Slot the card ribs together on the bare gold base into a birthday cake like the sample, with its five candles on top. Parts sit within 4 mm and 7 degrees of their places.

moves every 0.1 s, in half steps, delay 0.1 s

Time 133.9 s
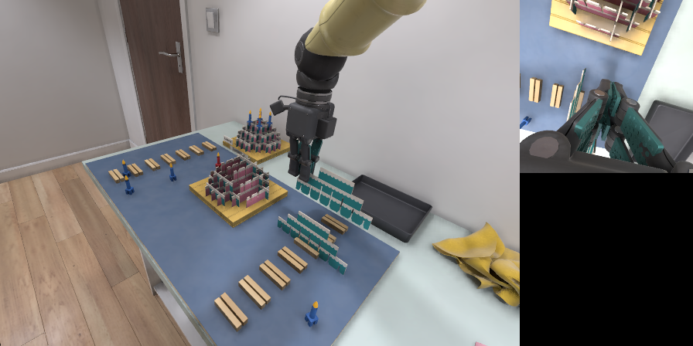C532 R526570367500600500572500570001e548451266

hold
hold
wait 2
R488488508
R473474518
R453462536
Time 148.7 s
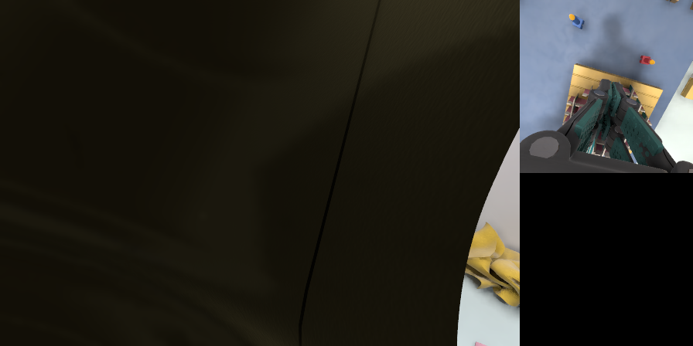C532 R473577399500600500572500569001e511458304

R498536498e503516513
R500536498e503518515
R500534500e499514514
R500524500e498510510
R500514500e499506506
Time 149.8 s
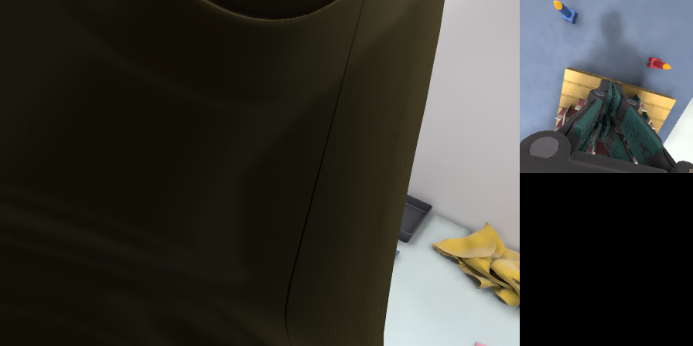C532 R473587399500600500572500569001e511462308

hold
hold
hold
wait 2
R500488500
R500472500
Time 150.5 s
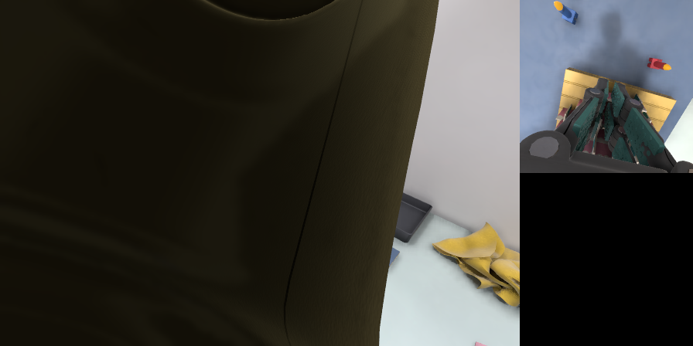C532 R472587399500600500572500569008e510462308

R498454500
R492446500500502500514
R470456505500504500500
R446478510500508500500
R422494517498512498500e444502520
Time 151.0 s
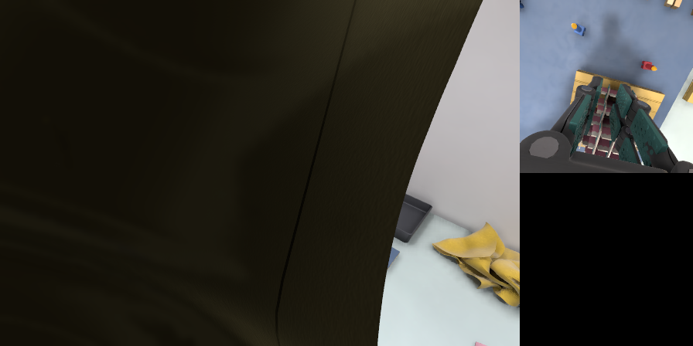C532 R468575400499600500574500568022e509457304

R408502518498516500500
R406520517500516500500
R412534517502514500500
R434536512500510500500
R457528507500506500500
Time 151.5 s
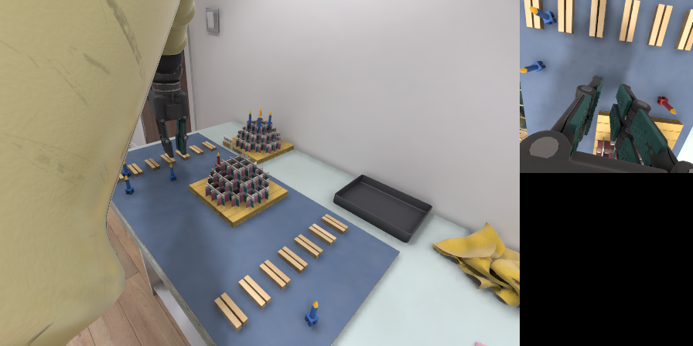C532 R444580405500600500582500557022e490460311

R481514504
R494502501
hold
hold
R500512500500496500500
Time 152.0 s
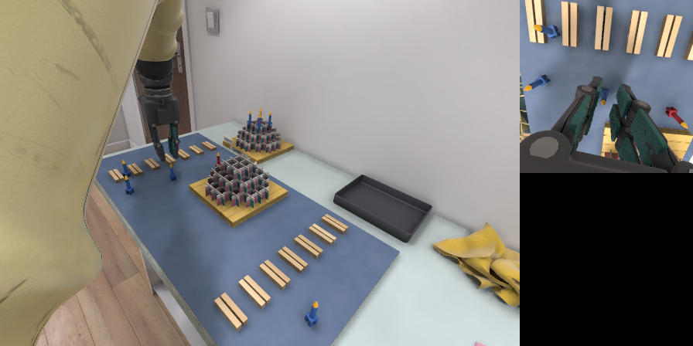C532 R440583405500600500583500556022e485462314

R498526500500492500500
R498546500
R502554498
R502544498
R500522500e506512508
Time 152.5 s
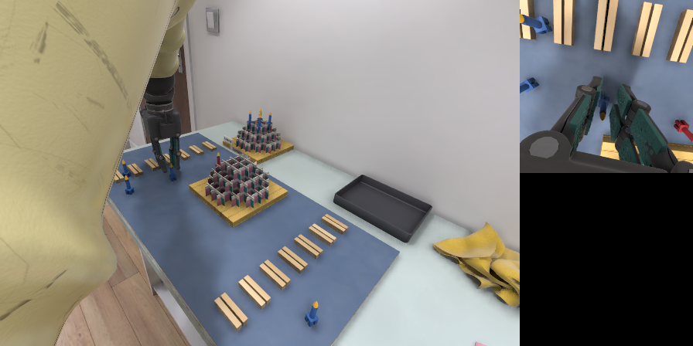C532 R440593405500600499581500558022e485466317

R500508498e507506504
hold
R498500500
R498500500500500500478
R498500500
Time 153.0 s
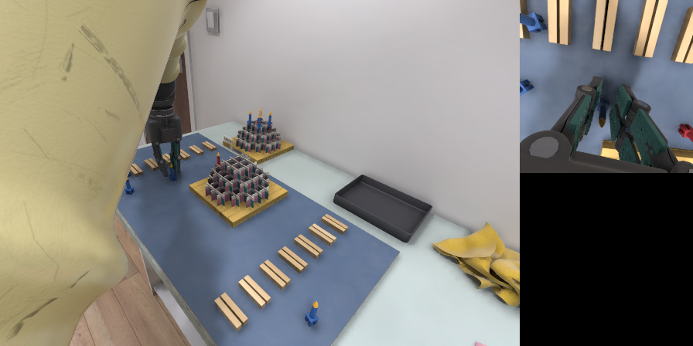C532 R440595405500600500581500558022e485468318

hold
hold
R500498500
R500486500
R500470500
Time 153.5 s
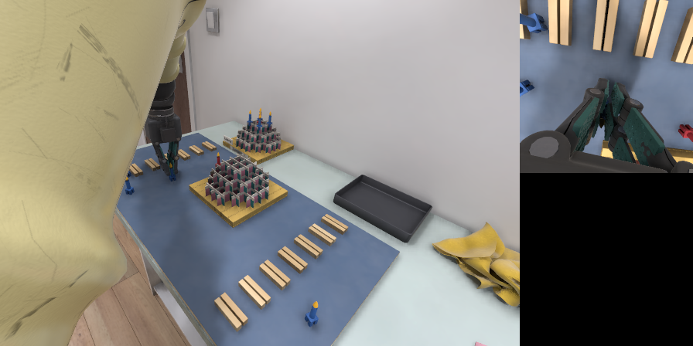C532 R440595405500600500581500558007e485468318

R500450500
R500438500
R500444500
R498462500
R500482502
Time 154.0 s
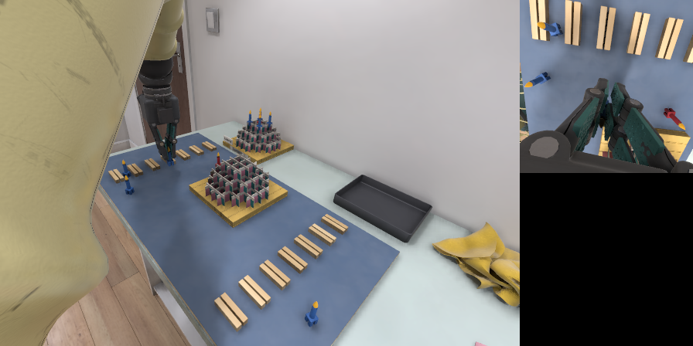C532 R440581405500600500581500558007e486462314

hold
R500500500
hold
R500498498
R510490494
R523478489500498500500
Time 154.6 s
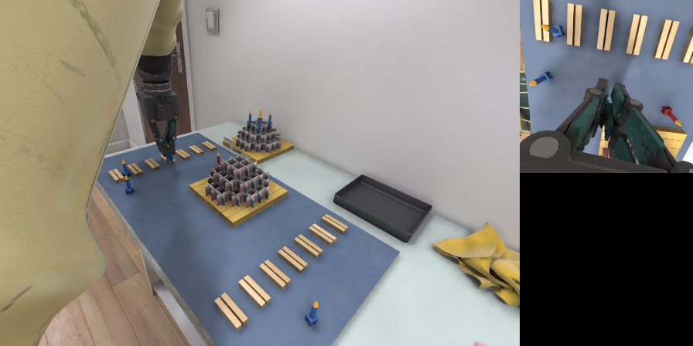C532 R440580405500600500581500558007e486461313

R541458481500496500500
R557446474500494500500
R567446468500494502500
R574454466500494500500e566472454
R578470463498492500500
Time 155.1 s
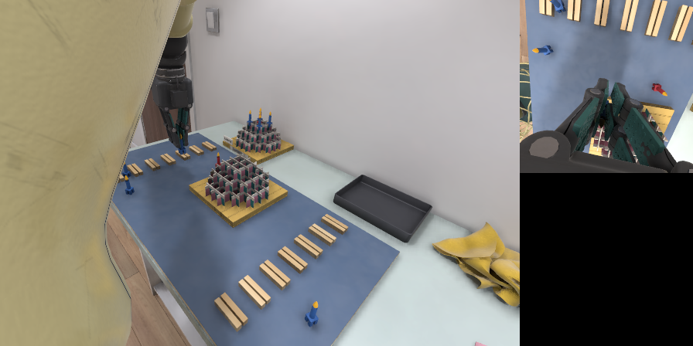C532 R453569399500600500579500562007e497453304

R581486461498492500500
R583496461498492500500
R583498461498492500500
R580502463500494500500
R571504467500494498500
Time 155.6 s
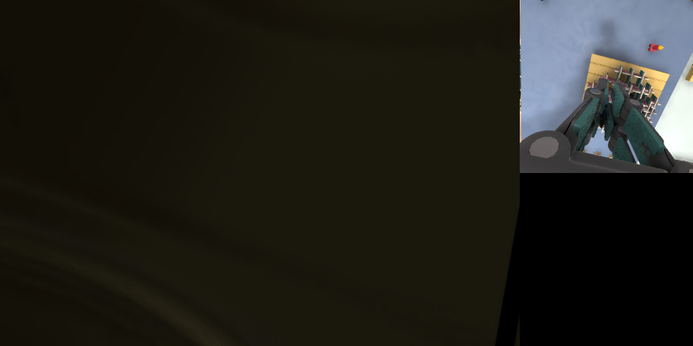C532 R475565389499600500574501567007e515449292

R549512476
R528518486498498500500
R513514495
hold
hold
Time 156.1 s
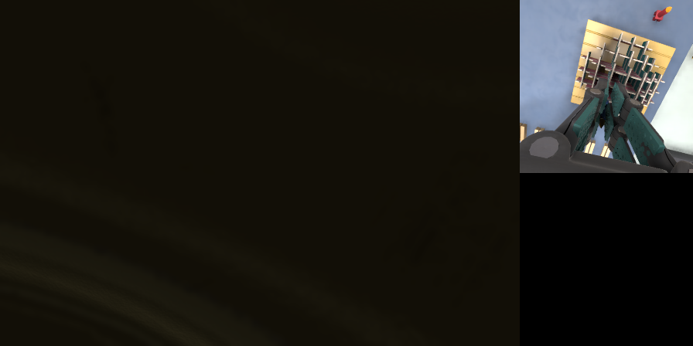C532 R488568383500600499572501570007e523449287

hold
hold
R498500500
R496498499
hold
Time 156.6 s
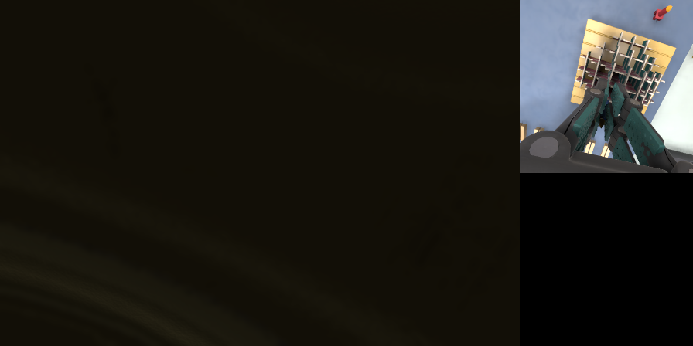C532 R488568383500600499572501569007e523449287

R498500502
Re506502501
hold
hold
R500506498500498500500
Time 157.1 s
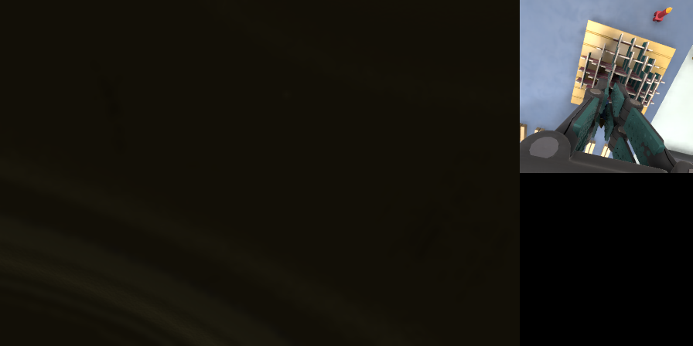C532 R487568383500600499572501570007e524449287

R502512500
R502514500
R500512500
R498514500
R498516500
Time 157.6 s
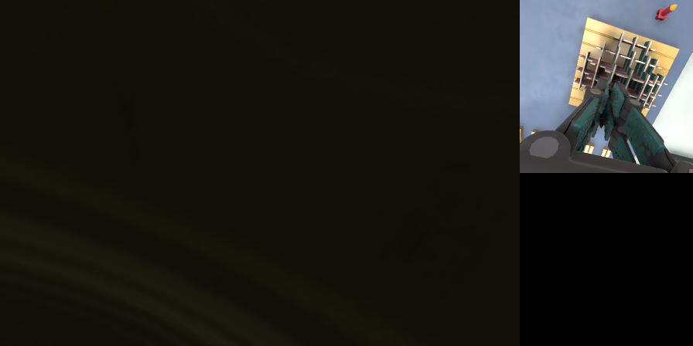C532 R487571383500600499571501570007e524450288

R500514500
R500508500
hold
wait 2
R500502500500500500514
R500502500502500500508
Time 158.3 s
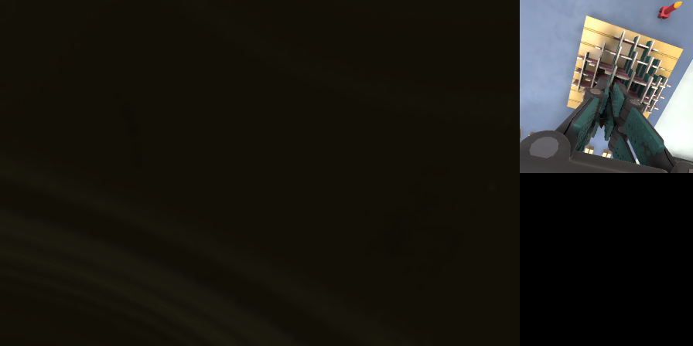C532 R487574383500600499571501570007e523451290

hold
R498498500500500500500
R498498500
hold
hold
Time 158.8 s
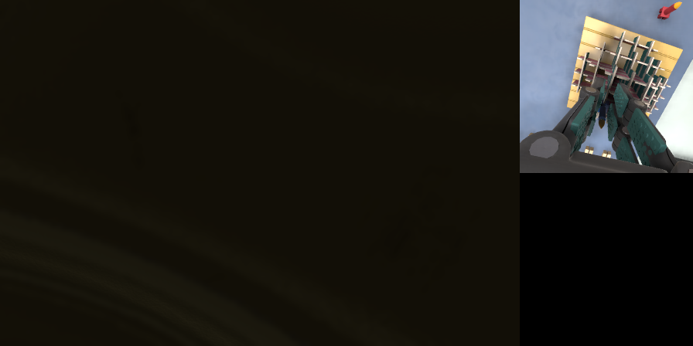C532 R487574383500600500571500570015e523451290

hold
R500488500
R500472500
R500450500
R498436500
R492442500500504500500e497484479
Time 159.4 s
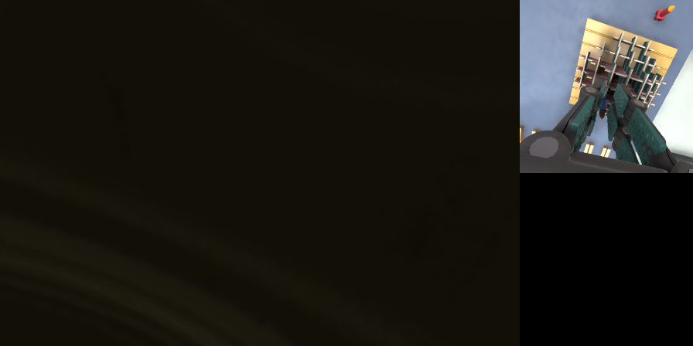C532 R488568384500600500571500570015e523449287

R481458502500508500506e488486489
R460480503498516500500e467486503
R437494506498524500500e445486514
R421498506500530498500e430484517
R415498505500534498500
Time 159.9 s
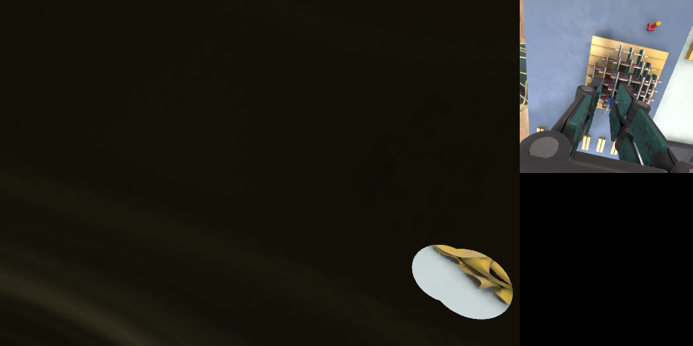C532 R479558384500600499579501561021e516444285

R415498505500534500500
R414500507500534500500
R412502507500536500500
R410506506500536500500
R412522507500534500500
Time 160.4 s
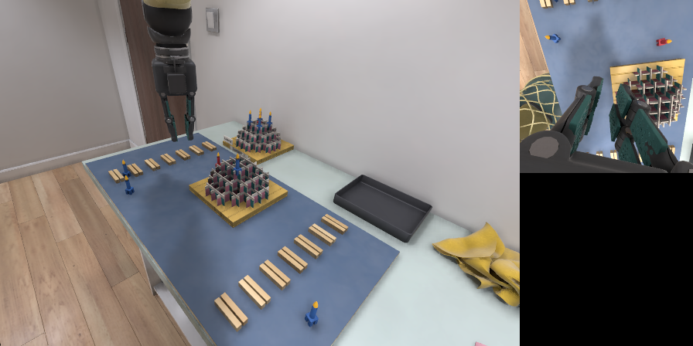C532 R455558386501600500595500532021e493441290

R417540506502532502500
R421558505502532502500
R427568504500530500500e430528535
R429572504500528500500
R435568506500526500500
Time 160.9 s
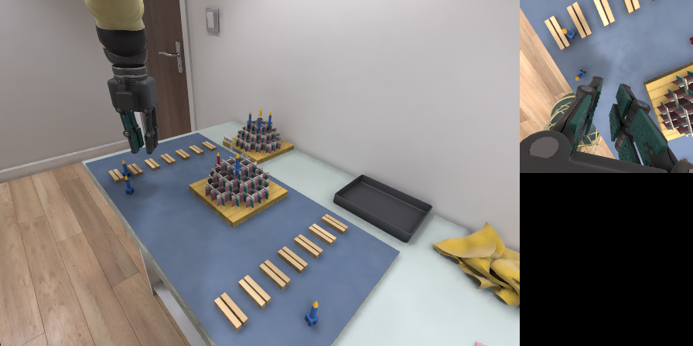C532 R432571387500600500600500501021e471445297

R450550503502520500500
R467530501502512500500
R486514499
hold
hold
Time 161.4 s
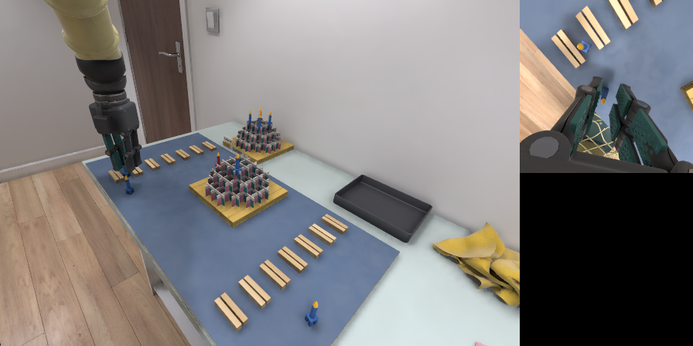C532 R421583388501600500599499485021e458450302

R498500500
R498502500
R500512502
R502526502e516516518
R502544500e528526531
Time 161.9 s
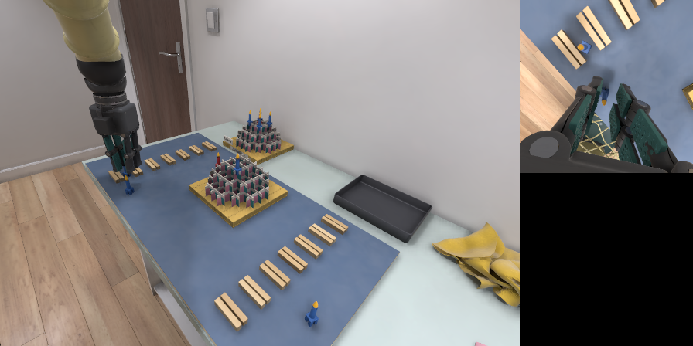C532 R421584388500600500599500485021e458451303

R502554500
R500542500
R498522500
R500508498
hold
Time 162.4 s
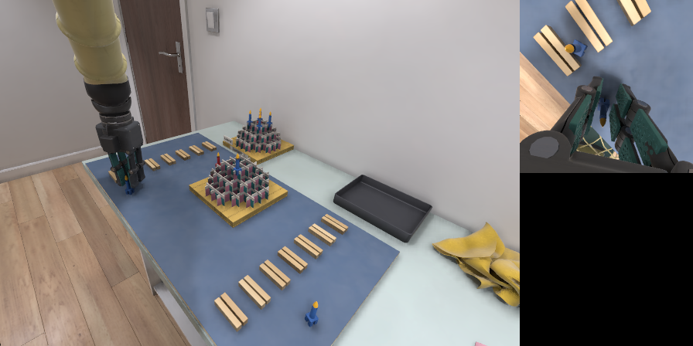C532 R421595388500600500599500485021e460457309

R498500500
R498500502500500500478
hold
R500500500
hold
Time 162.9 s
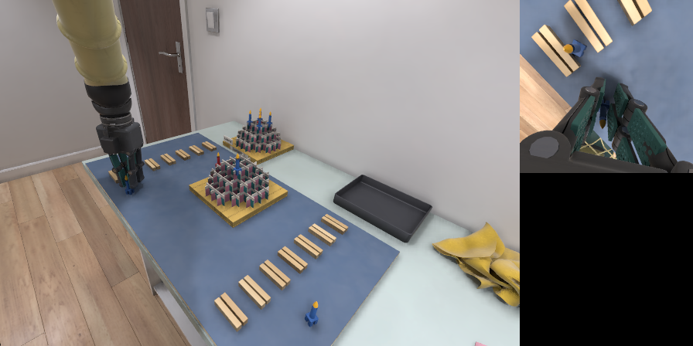C532 R421595388500600500599500485008e460457309

R498496500
R500486500
R500470500
R500450498
R500436498
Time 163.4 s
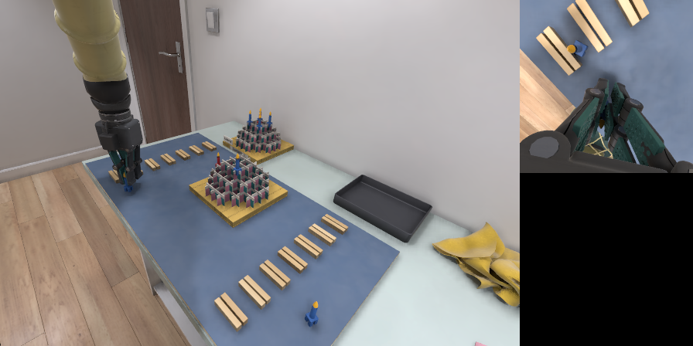C532 R420591388500600500599500485007e461454306

R500442500
R500462500
R500482502
hold
hold
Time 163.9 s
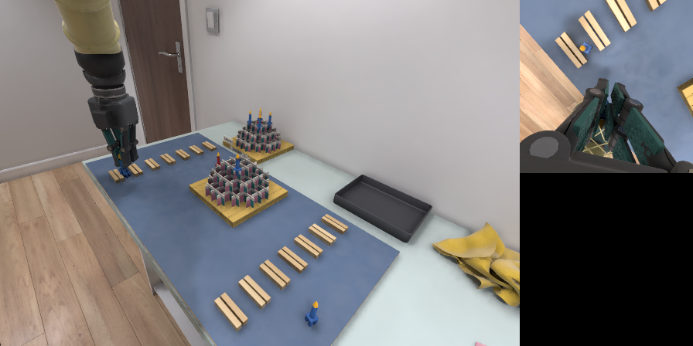C532 R421580388500600500599500485007e462450302

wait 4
R502500500
hold
hold
hold
R513486499500496500500
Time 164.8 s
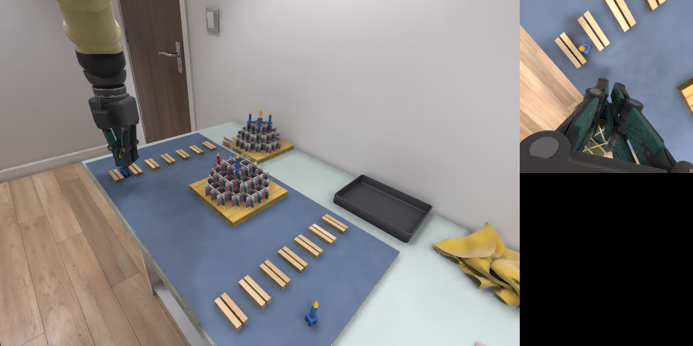C532 R421580388500600500599500485007e463450302

R529472500500490500500
R551452501500482502500
R569438503500476500500e577478477
R575430503500474500500
R577430503500474500500
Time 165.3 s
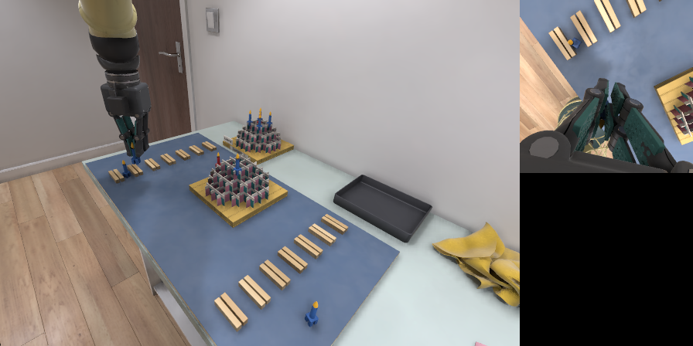C532 R431570389500600500600500498007e474446299

R575430503498474500500
R577432505498472500500
R581436506500472500500
R585442503500472498500
R592460503500468498500
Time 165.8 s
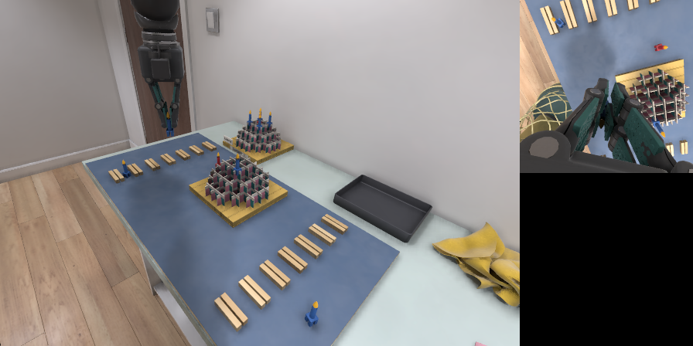C532 R453551390499600500597501524007e495442290

R596480503500466500500e586514485
R598508504498466500500e587524495
R595530505500466500500
R585548505500470500500
R577562503500472498500
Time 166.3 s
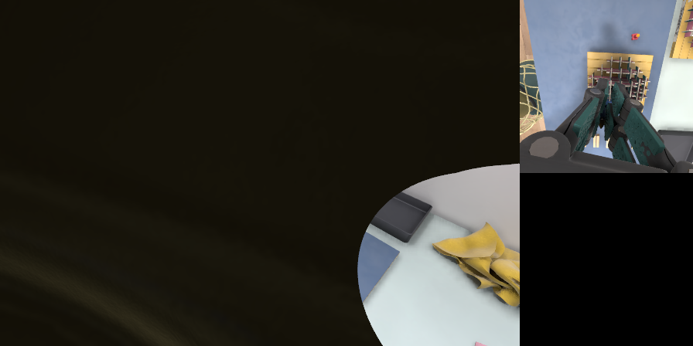C532 R482550391499600500583501556007e522448287

R567570503500476498500
R555572500500482500500
R533554499500488500500
R515534499e517518506
R502514498
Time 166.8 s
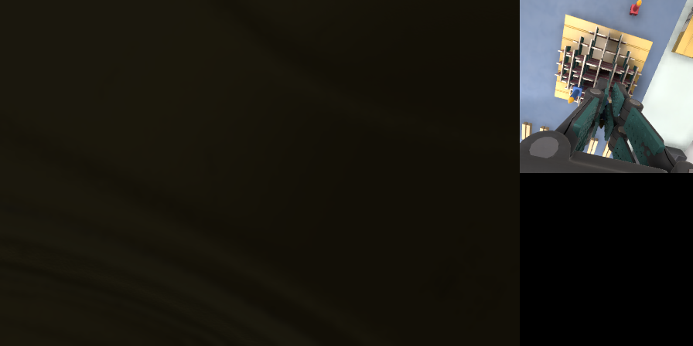C532 R496566392499600499572501569007e530455290

hold
R498498502
hold
hold
hold
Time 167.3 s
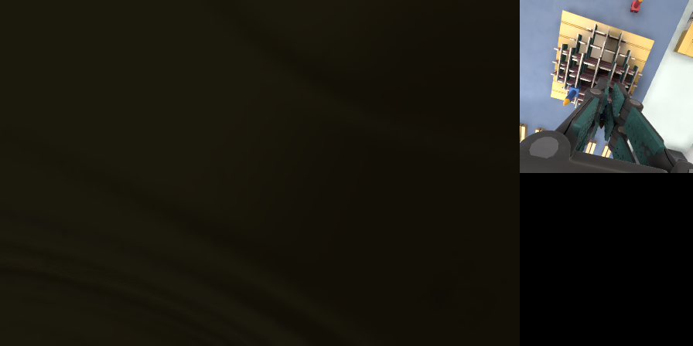C532 R496568392500600499572500569007e531456291

R500506500
R500510502
R500512502
R500512500
R500514500
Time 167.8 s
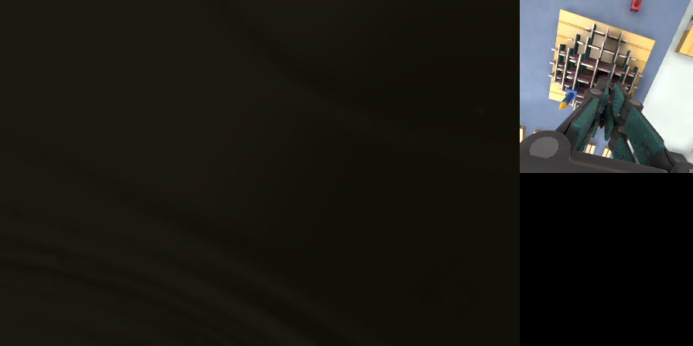C532 R496570392500600499572501569007e531457292

R500516500
R500514500
R498510500
hold
R498502500502498500500
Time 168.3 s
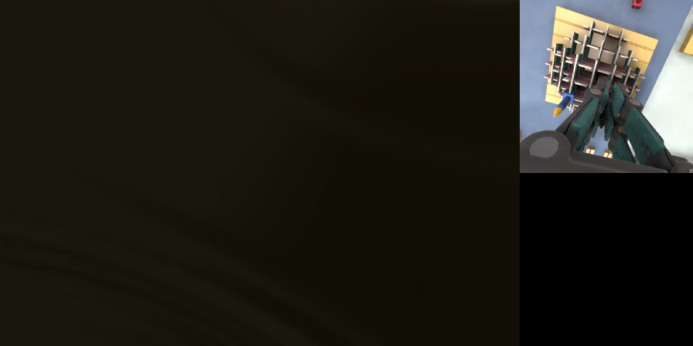C532 R496574392500600499572500569007e531458293

hold
R500502500500500500500
hold
R500502500500500500515
R500502500500500500508
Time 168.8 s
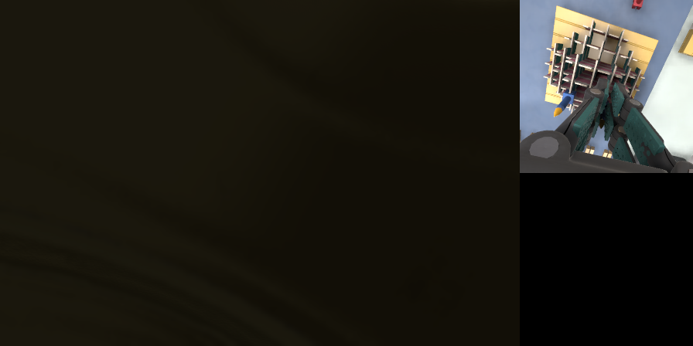C532 R496574392500600500572500570007e531458293

hold
hold
R498498500
hold
hold
R500488500
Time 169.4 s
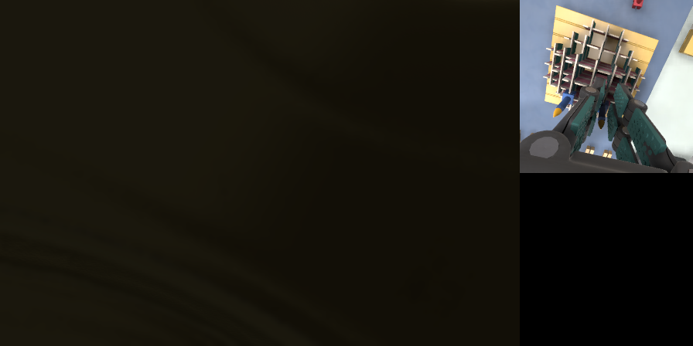C532 R497574392500600500572500570015e531458293

R500472500
R498450500
R498434502
R492440506e499488485
R484460517500498500506e496498501
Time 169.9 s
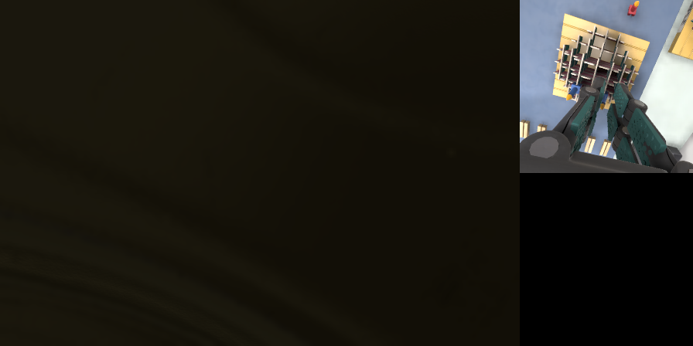C532 R496562393500600500572500570015e530455290

R469484538500496500500
R453504555500494500500
R445526563500492500500
R444544567500492500500
R446560564500492500500
